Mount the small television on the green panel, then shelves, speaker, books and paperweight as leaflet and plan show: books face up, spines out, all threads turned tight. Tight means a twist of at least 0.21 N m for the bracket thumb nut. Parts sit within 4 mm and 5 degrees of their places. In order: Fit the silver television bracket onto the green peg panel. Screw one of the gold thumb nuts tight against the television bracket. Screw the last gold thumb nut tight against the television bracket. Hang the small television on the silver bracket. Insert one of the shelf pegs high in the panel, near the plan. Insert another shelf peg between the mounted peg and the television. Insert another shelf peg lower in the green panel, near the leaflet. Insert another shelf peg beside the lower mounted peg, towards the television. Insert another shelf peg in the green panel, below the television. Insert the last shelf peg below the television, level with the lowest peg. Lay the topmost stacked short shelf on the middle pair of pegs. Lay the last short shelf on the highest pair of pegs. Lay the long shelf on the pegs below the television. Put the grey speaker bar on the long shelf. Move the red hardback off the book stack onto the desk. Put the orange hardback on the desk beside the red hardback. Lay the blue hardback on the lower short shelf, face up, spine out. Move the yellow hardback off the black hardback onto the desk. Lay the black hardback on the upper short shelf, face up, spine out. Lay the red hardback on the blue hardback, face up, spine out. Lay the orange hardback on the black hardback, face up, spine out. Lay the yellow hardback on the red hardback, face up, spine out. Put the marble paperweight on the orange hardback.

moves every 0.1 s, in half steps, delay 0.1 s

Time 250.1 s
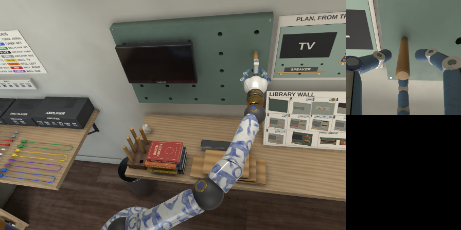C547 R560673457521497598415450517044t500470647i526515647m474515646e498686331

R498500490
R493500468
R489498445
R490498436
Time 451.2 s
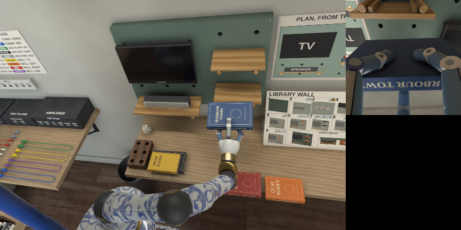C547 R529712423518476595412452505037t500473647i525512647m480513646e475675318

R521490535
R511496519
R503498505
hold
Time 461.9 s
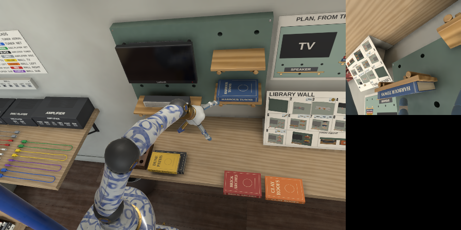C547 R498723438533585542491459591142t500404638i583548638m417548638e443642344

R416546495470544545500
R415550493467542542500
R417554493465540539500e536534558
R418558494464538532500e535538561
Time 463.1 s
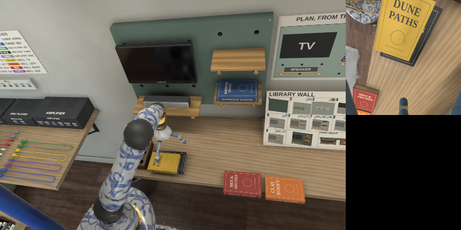C547 R446761432497600493535508593142t500404638i583548638m417548638e449652369

R486536498509476496500
R493518499505486497500
R497504499
hold
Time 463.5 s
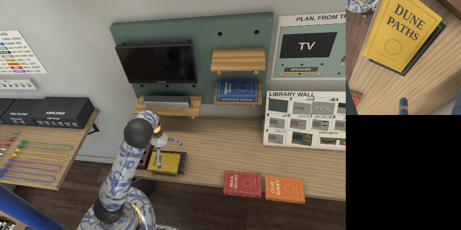C547 R442769432500600499518501598142t500404638i583548638m417548638e449652371

hold
R495526504502502499500e511514515
R489552510503504501500
R489562510501504502500
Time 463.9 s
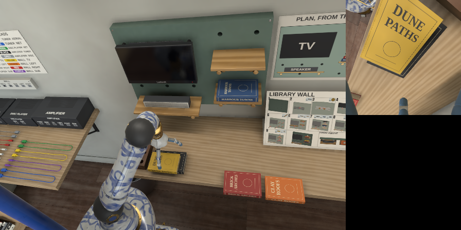C547 R442773432500600500519500598142t500404638i583548638m417548638e450654372

R492558506
R495550503502502499500
R498542501
R500524500
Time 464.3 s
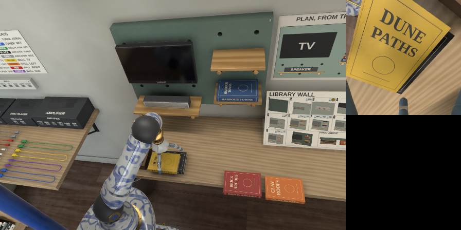C547 R440785433500600500521500598142t500404638i583548638m417548638e452660380

hold
hold
hold
Rt500500501i495497505m506496506
Rt500515509i486491509m513492508
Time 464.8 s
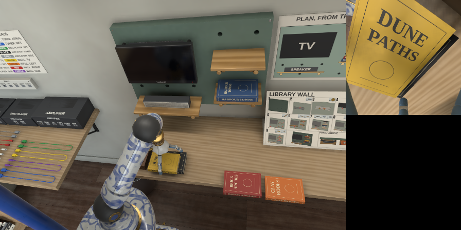C547 R440787433500600501521499598142t500404638i583548638m417548638e452662382

Rt500510506i485491508m514492508
Rt500522511i489494505
Rt500525510m505497502
R500500500t500526509i498499501
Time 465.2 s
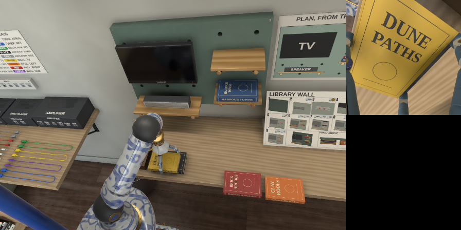C547 R440787433500600500521500598142t500417647i569541646m430541646e452662382

Rt500528508i497496501m504495502
Rt500534506i496491502m505489503
Ri496486502m507484504
Ri495481503m508479504
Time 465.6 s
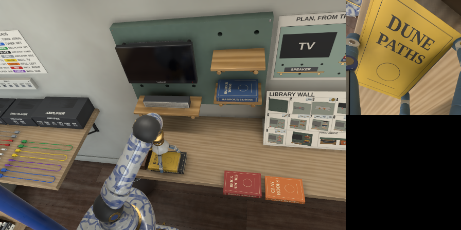C547 R440786433500600499521501598142t500423650i569545645m431545645e452662382

Ri492480504m511478505
Ri491479505m511478505
R501500502i492479505m511478505
R501482502
R503464501
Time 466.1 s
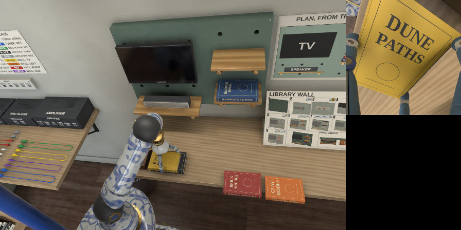C547 R440786433500600499521501598142t500421649i568543646m431543645e452662382

R513458494
R530462488
R554472475500498500500e521490455
R575484462e531498448
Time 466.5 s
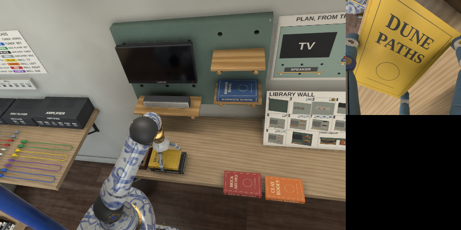C547 R443779432500600501521499598142t500421649i569543646m432543646e451657376

R588494452e533502447
R592500450
R593504448
R593506448
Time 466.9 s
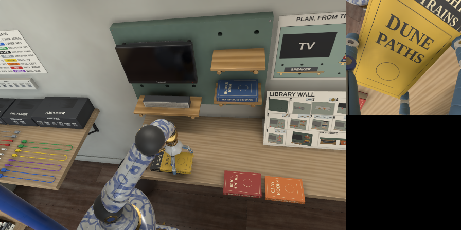C547 R461777423500600501520499598142t500421649i569542646m432543646e458657364

R588510448499498498500
R584516449e533524458
R574520456
R560522463
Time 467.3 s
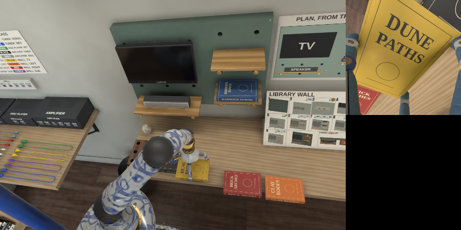C547 R481780412500600501519499598142t500421649i569542646m432543646e465660354

R541526474
R525528484
R512518492
R504504498
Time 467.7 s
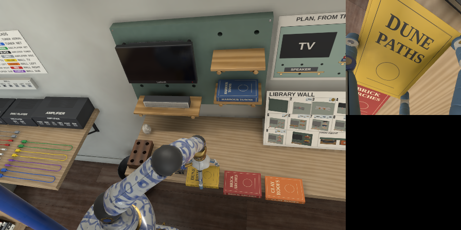C547 R491786406500600501519499598142t500421649i569542646m432543646e470665351

R500498500498500501500
hold
hold
R498514496497502499500
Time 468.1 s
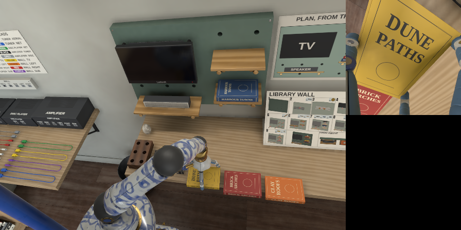C547 R491787405500600500519500598142t500421649i569542646m432543646e471666351

R497530493493502499500
R496532495
R496524497497500499500
R499512498
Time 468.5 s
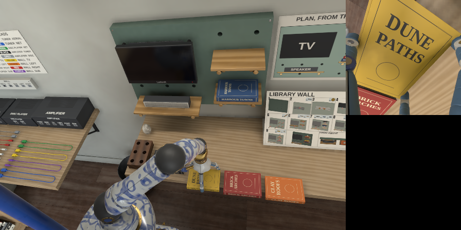C547 R491792404500600497520503598142t500421649i569542646m432543646e472669354

hold
hold
Rt500505501i506503497m494503497
Rt500481490i516509491m484509491
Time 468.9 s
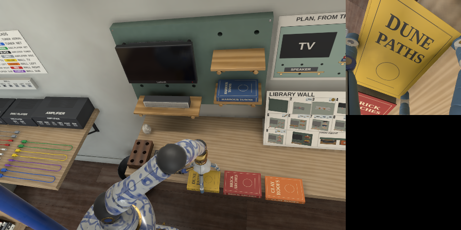C547 R491794404500600497520503598142t500421649i569543646m432543646e473670355

Rt500477487i517509490m483509490
Rt500477486i517508489m483508489
R500500500t500493495i504501497m495501497
Rt500504502i498497502m501497502
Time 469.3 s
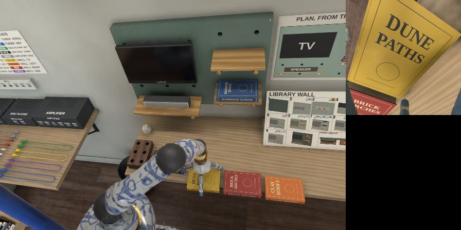C547 R491794404501600497520503598142t500398636i587552635m414553635e472670355

Rt500507505i495496505m504495505
Rt500506503i496497504m504496504
hold
hold
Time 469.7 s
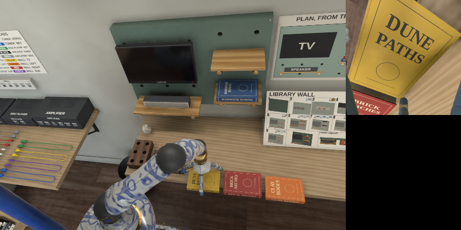C547 R491794404501600497520503598142t500405640i582548640m417548639e472670355

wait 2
R500474500t500505502i491494505m507495504
R499448498t500510506i487492507m512492507
R498438490t500513506i485491505m514492506e479464470
R499438487i489494503m511494504e478466466
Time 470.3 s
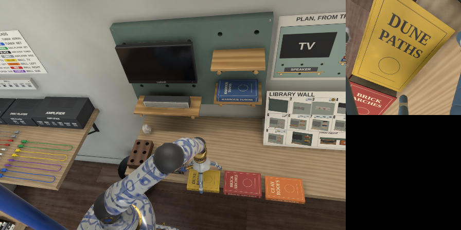C547 R491788404501600497520503598142t500410642i575544644m423544643e470666353

R501446497t500507502i491495501m508495501
R501460511t500504501i491494500m510494500
R501478511t500505500i490494500m510494500
Rt500507500i490494500m511494500
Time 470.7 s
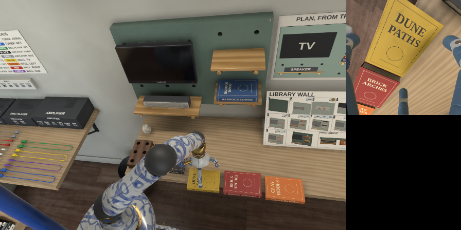C547 R491777404501600497520503598133t500421647i562536647m437536647e466660349

Rt500511500i496498500m505497500
Rt500511500i496498500m505497500
Rt500510500i498499500
Rt500502500i496498500m504498500
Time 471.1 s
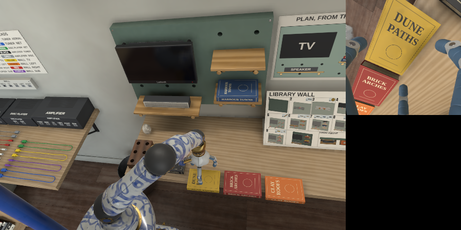C547 R491776404501600497520503598112t500433647i554531647m446531646e466660349

Rt500508501i483490500m517490500 B500505500
Rt500501500i501500500m500500501 B499515500
R498498501t500505500i497498500m503498500 B498525500
Rt500499499i508505499m492505499 B498534500
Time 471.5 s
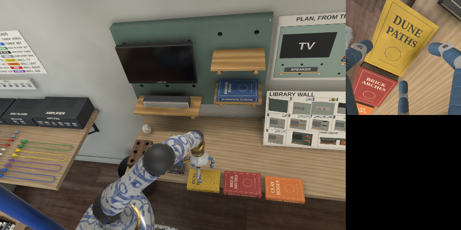C547 R488776404500600497520503598091t500440647i544525647m456525647e463660349

Rm495503499 B498541500
Ri505503500 B498547500
B497551499
B497553499
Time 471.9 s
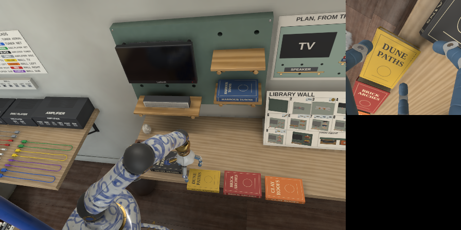C547 R471776407501600497520503598103t500440647i551530646m449530646e446660352

B497552500
B497549500
B498543500
B498536500
